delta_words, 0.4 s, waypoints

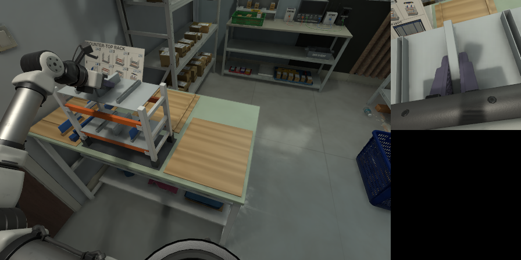R -313 347 586, 25 64 72, 94 1 -33, 12. Base. Head -2 45. Camera 1467, 0 70 71, 100 0 0

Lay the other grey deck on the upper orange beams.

R down 36 tipaway 0 close 11 E500501
